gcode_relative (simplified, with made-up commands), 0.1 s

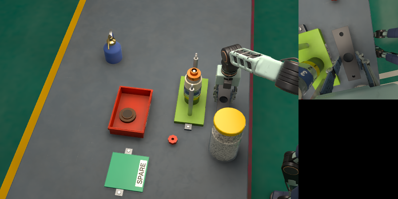R 489 -76 48, 0 0 -100, -99 -14 0, 53. Camera 444 967 1416, 21 -56 -80, -95 -30 -4

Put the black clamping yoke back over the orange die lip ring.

G91 G1 X4.2 Y-4.2 Z17.6 A0.0 B0.0 C0.0 S43.6
